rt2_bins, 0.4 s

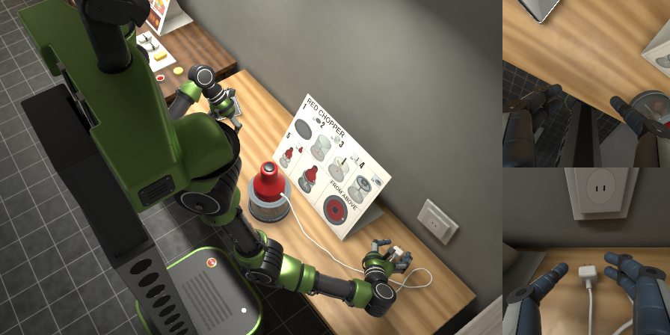R 568 -433 879, 90 13 -43, 14 -99 0, 52, tips 0 -35 146, 12 34 147, -12 34 147. L 360 235 972, -1 3 -100, 44 -90 -3, 70, tips 0 44 145, 12 -43 146, -12 -43 146. Base. Camera -108 -711 2217, 30 49 -82, 83 -56 -4

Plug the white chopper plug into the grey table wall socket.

0 137 129 114 128 126 130 150 128 128 128 128 128 128 128 128 128 128 128 128 128 128 128 114 128 128 128 128 128 128 128 128 128 128 128 128
